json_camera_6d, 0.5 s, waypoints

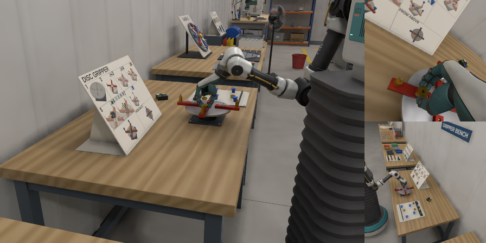R 96 -71 1332, -1 94 35, -91 -16 40, 18, tips 15 30 124, 23 64 125, 6 62 125, -10 42 57, -21 40 52. Base. Camera 1327, 1 -93 -36
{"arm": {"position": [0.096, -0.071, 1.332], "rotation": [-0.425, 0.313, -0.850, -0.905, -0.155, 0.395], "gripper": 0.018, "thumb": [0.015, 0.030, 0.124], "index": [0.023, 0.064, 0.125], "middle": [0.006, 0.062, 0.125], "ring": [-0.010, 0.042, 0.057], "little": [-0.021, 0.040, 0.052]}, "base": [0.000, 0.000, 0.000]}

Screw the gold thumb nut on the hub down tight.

{"arm": {"position": [0.095, -0.071, 1.331], "rotation": [-1.000, -0.016, 0.021, 0.025, -0.356, 0.934], "gripper": 0.004, "thumb": [0.017, 0.044, 0.120], "index": [0.022, 0.056, 0.123], "middle": [0.006, 0.055, 0.122], "ring": [-0.010, 0.043, 0.056], "little": [-0.021, 0.041, 0.051]}, "base": [0.000, 0.000, 0.000]}
